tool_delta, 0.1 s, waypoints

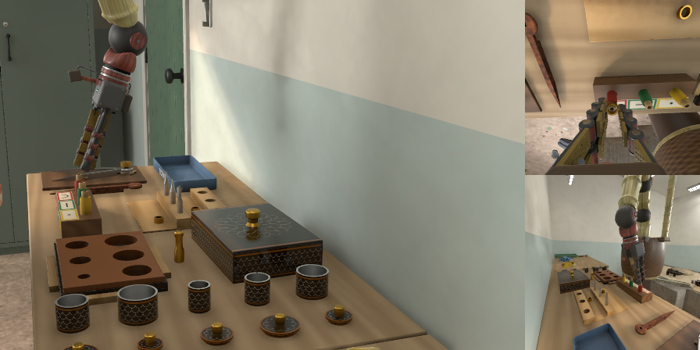R -375 332 1427, -34 93 -12, 33 0 -94, 18. Camera 449, 0 25 97, 100 -1 0

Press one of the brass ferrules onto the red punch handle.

R494499511500501500482
